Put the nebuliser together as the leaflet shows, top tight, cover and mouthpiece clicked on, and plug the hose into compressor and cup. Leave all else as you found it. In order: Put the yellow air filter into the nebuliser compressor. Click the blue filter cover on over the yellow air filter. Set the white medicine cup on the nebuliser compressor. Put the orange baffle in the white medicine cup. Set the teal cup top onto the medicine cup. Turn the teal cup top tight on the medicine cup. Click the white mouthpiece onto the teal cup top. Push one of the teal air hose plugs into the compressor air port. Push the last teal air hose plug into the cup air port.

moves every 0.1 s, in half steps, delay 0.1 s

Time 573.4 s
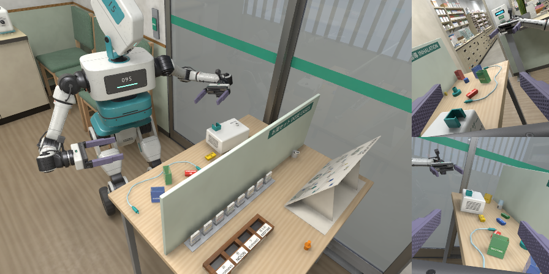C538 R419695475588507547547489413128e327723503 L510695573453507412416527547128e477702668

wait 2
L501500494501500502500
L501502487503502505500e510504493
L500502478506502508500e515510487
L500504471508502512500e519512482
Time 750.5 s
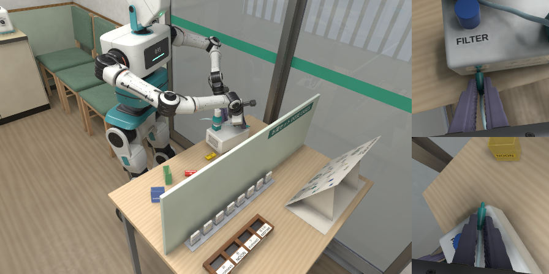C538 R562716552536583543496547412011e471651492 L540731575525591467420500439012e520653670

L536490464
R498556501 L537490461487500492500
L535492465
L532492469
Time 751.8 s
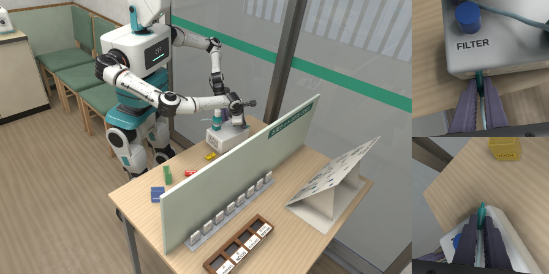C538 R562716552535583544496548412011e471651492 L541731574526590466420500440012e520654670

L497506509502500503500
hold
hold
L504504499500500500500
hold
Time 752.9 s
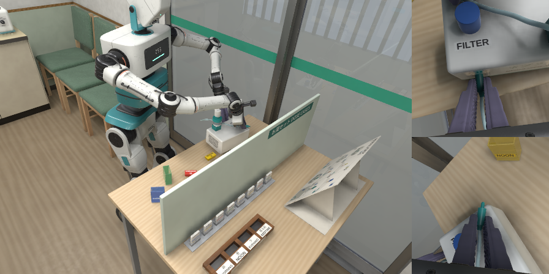C538 R562716552535583544496548412011e471651492 L541731574526590465420500440012e519654670

hold
hold
R498544501
R498514501
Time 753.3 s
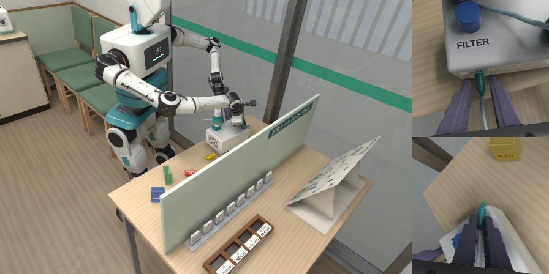C538 R562716552535583543496548412011e471651492 L541731574526590466420500440030e519654670

R498484501 L502496506502502503500
R496460498499502503500 L490474521502508503500
R489436498497508502500 L489452531501518504494
R472426494492518505500 L513444527499538506500
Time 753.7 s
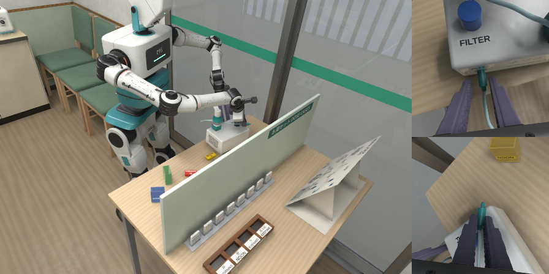C538 R562711552534584542494546412011e472648491 L540728577523591466418499443030e519652673

R458430501488524508500 L536442515497554507489
R444446520488522508500 L542442501496558508500
R437462542490518507500 L538444489497560507482
R435472557493516504500 L531446477498560508500
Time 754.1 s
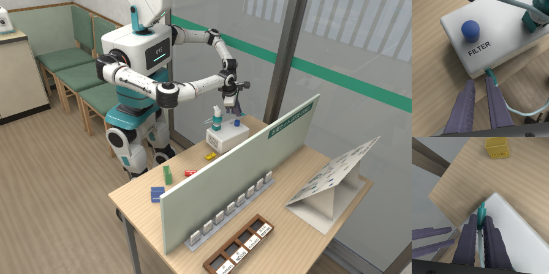C538 R553698553536588531480539410011e471636485 L546716580506591459404495473019e518643678

R434482563494514506500 L525448465498560508495
R430488561493516507500 L517454453498560508500
R427496548488522508500 L506464443500560507495
R424510526485532510500 L492480433502560506500
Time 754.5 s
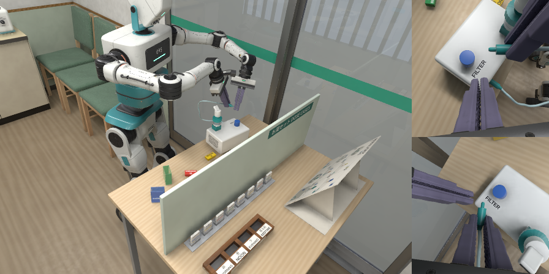C538 R539693566536591521468533411011e473629489 L552705573482590460402488517003e526642664

R428524504482540512500 L476496427502554506500
R436532487479544512500 L460514425503546505500
R441536476477544513500 L453528428502538503500
R445540471477544513500 L448534429502532503500
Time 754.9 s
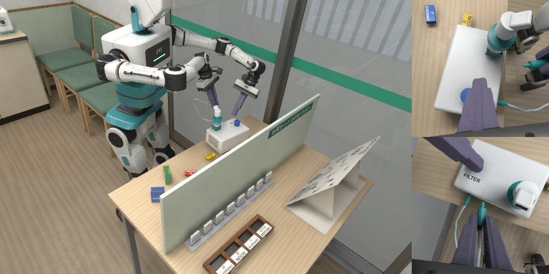C538 R521698567531595495439516422011e477625498 L545704555462589474420482558000e532642640

R455548475479540512500 L450536435501528502500
R475560480485532510500 L454536449501524502500
R493560483490522507500 L461538466501516502500
R510544479 L469538482500508500500
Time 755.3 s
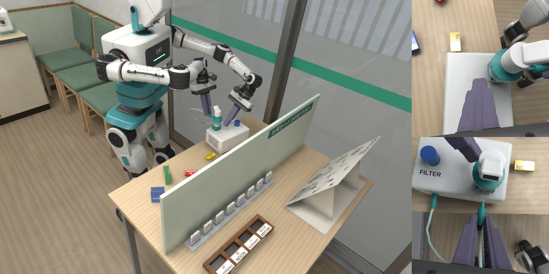C538 R514707563520595477421502439011e480629507 L536710544456588483433480571000e530646621

R517524482 L478530495
R514510488 L488516500
R505502497
hold
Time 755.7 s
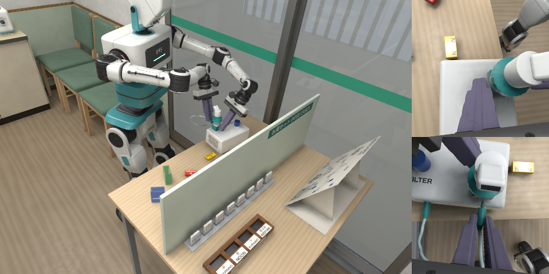C538 R516714559518595474419500442011e480632508 L531716541455588485435480574000e529649619

hold
hold
R503504498 L501500504500498500500
R507506496 L500500507
R508508494
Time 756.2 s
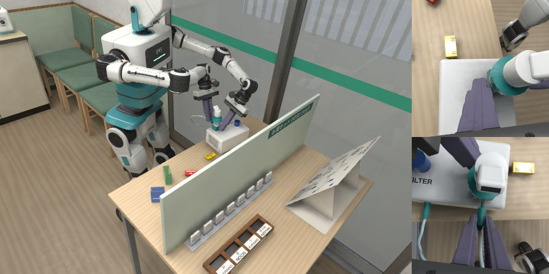C538 R517714558518595474419500442011e480632507 L531716542455588484435480573000e529649620

R507508493
R506504491500498500500
R508502490
R509500489499500498500 L498500501
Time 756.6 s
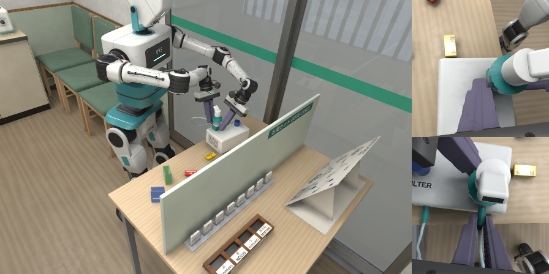C538 R518715557518595474419500441011e480633507 L531716542455588484435480573000e529649621

R509500489498502497500 L496502505503500501500
R511500483 L494502509
R515498478495502496500 L492502513504502502500
R517498475 L488504515506504506500
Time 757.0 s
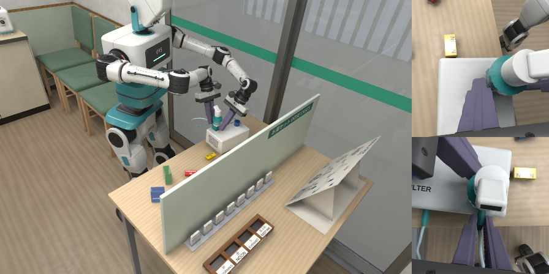C538 R519715556519595474419500441011e479633506 L531716542456588484434480573000e529649621

R519498471492504496500 L486504519509504506500
R523498466491504494500 L484504523
R525498462488504493500 L482504527511504505500
R523498463488504493500 L478504529512504507500
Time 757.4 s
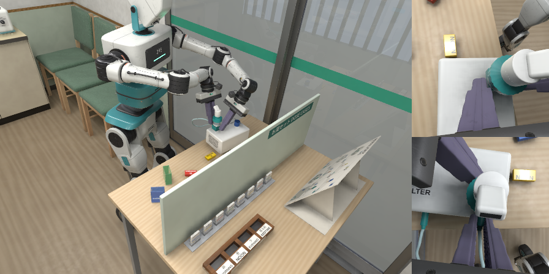C538 R520715554518595474419500441012e479632505 L531716542456589484434480573000e529649621

R524498460489506491500 L478506531513506508500
R526500459489506491500
hold
R525498462
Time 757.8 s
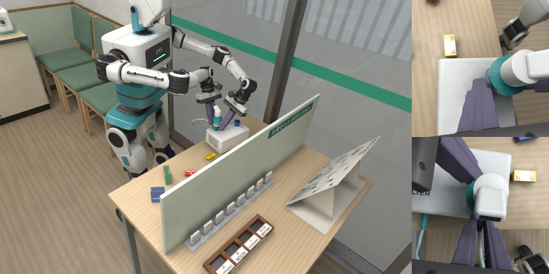C538 R520716554519595474419500441012e479632505 L531716542457589485435481573000e529649621

R524496463
R519496471490506492500 L482504524511502509500
R513496480494504494500 L488504518509502506500
R508496487495502496500 L492502513506502506500
R504496495498502497500e501492502 L496502508505500504500
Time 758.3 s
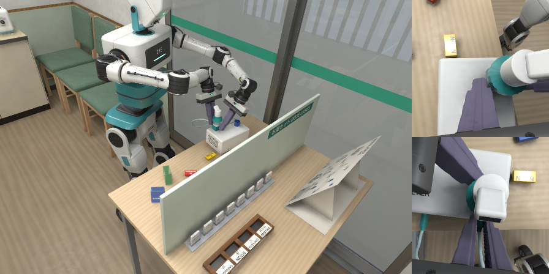C538 R520716554519595474419500441012e479633505 L531716542457589484435481573000e529649622

R501498502499502498500 L498502504502500503500e501494494
R497498507 L498500501501500502500
R494498509502498499500
R495498511503498501500
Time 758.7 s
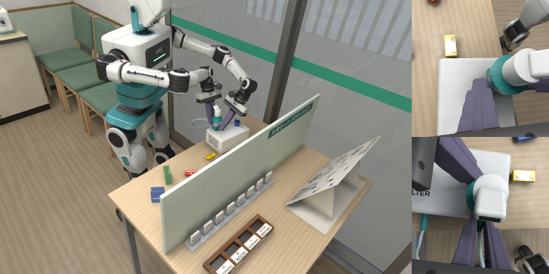C538 R520715554519594473419500442012e479632505 L531716542456588484434481573000e530648622

hold
hold
hold
R500500500500500500500 L500500500
hold
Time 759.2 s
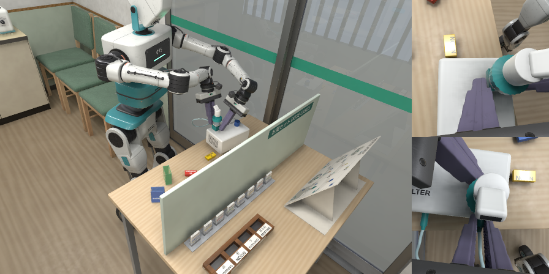C538 R520715554519595474419500441012e479632505 L531716542456588484434480573000e530648621

hold
hold
R498498501500500500518
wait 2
R501500502
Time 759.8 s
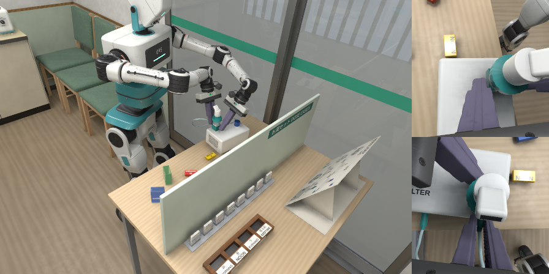C538 R520715554519595474419500441012e479632505 L531716542456588484434480573000e530648621

hold
hold
R498498501
R487486509503498501500 L513488501500498500500
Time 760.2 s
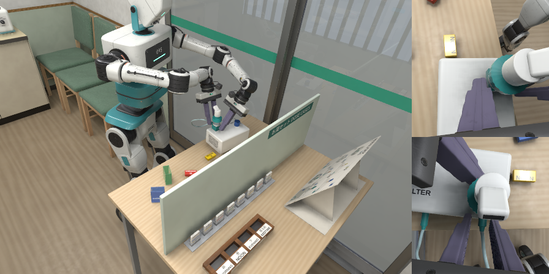C538 R520715555519595474419500441030e479632505 L531716542456588484434480573000e530648621

R472468519503494501506 L532472501499496498514
R453452509500484500500 L558466500498488497500
R438442490500474500510 L583470505497478492528
R440454456501466502500 L599478512498470489500
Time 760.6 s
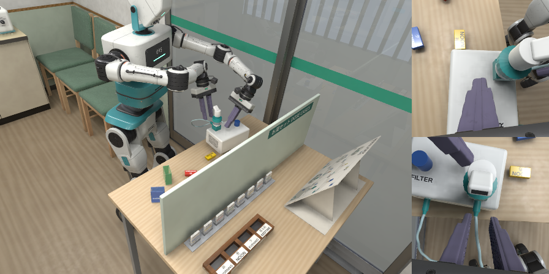C538 R514709557520595476423501437030e479628503 L538712543457589482431481570000e530646621

R449474426501462502511 L602484517497464488530
R458492408499462503500 L599486531497462488500
R466502401499464503504 L591482548496462486507
R472506403501466504500 L581484564496462486500
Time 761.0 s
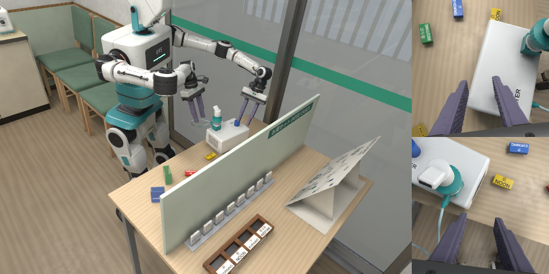C538 R502702540526595484446501416049e469622483 L562707548473591469412490547048e532642625

R477506407499468503500 L566484571497464488500
R484506424498474501500e424492435 L546488563499472491500
R488506446498482501500 L529490548500480493500
R493504471501490502500 L516496528
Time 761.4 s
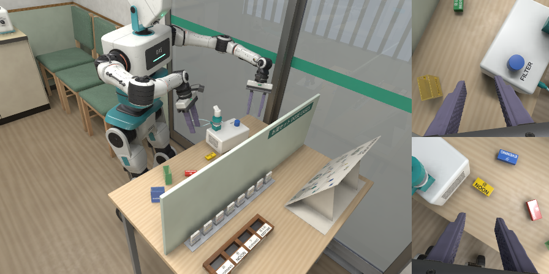C538 R498704522528595490465500406049e451621463 L574704562489592463403499525047e532640642

L507498510501498497503
L500500500500500500500
hold
hold
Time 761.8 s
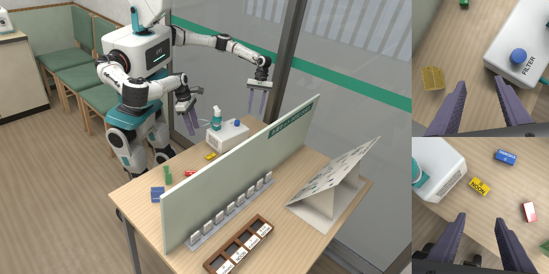C538 R497704520528596491468501405049e446621460 L576703564492592463403500523047e531640646

hold
hold
hold
hold
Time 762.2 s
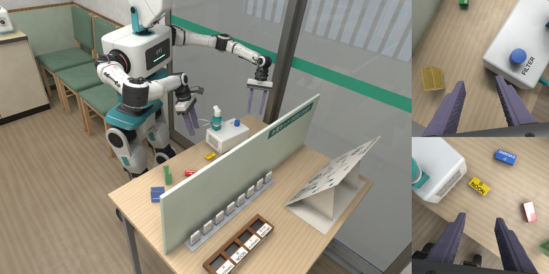C538 R497704520528596491468501405049e446621460 L575703564491592463403500523050e532640646

hold
hold
hold
hold
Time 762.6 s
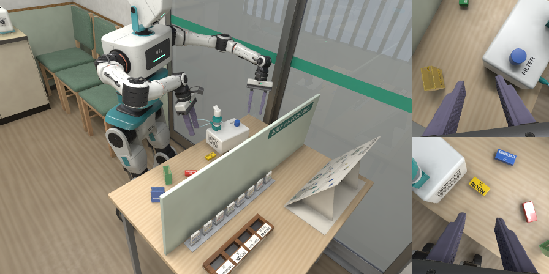C538 R497704520528596491468501405049e446621460 L575703564491592463403500523050e532640646

done
